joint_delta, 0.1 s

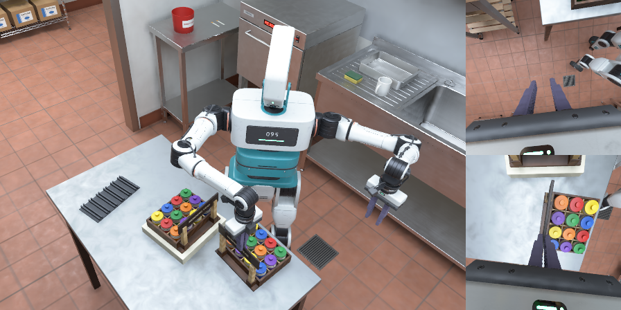R joints 103 19 -96 72 -78 92 9, 542 -96 182, 0 -1 -100, -69 72 -1, 5. L joints 98 66 -73 98 97 -113 -11, 430 379 249, 0 0 -100, -71 -70 0, 34. Torso joints 397. Base. Camera 1356 -129 1406, -72 -1 -69, -5 100 4

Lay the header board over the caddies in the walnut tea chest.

R494501498503496494501495 B500500500
